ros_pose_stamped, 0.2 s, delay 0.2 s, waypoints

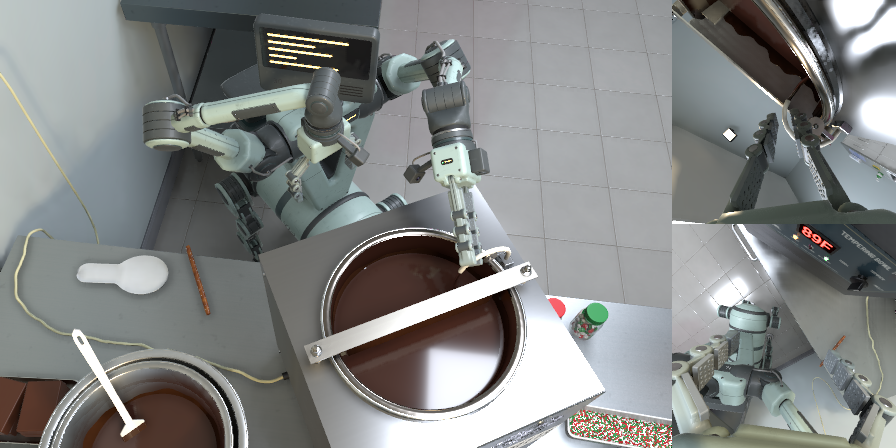R 356 -215 1254, 0 0 -100, 0 -100 0, 116. L 681 -186 1406, 80 -47 -38, 1 64 -77, 20. Camera 891 -621 2200, -40 33 -85, 62 79 1
right_pose: {position: {x: 0.3558, y: -0.2154, z: 1.2539}, orientation: {x: -1.000, y: 0.001, z: 0.000, w: 0.000}}
right_gripper: {position: 0.1160}
left_pose: {position: {x: 0.6807, y: -0.1864, z: 1.4056}, orientation: {x: -0.186, y: 0.808, z: -0.384, w: 0.406}}
left_gripper: {position: 0.0201}

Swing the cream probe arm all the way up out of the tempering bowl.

right_pose: {position: {x: 0.3559, y: -0.2156, z: 1.2537}, orientation: {x: -1.000, y: 0.001, z: 0.000, w: 0.000}}
left_pose: {position: {x: 0.6801, y: -0.1863, z: 1.4059}, orientation: {x: -0.186, y: 0.808, z: -0.384, w: 0.406}}
left_gripper: {position: 0.0081}
